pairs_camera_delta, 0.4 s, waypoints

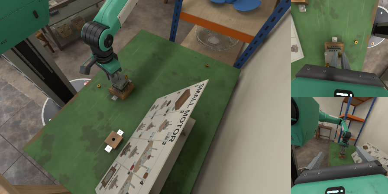R -469 21 321, 65 -62 43, 70 29 -65, 110. L -144 -78 641, -1 50 87, -75 -58 33, 12. Base. Camera 617, 0 -50 -87

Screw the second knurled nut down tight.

R: position x=+0 y=+0 z=+0 | L: position x=+0 y=+0 z=+0 rotation rx=-0.4 ry=+19.8 rz=+34.7 grip=-12 | base forward=+0 left=+0 turn_left=+0.0
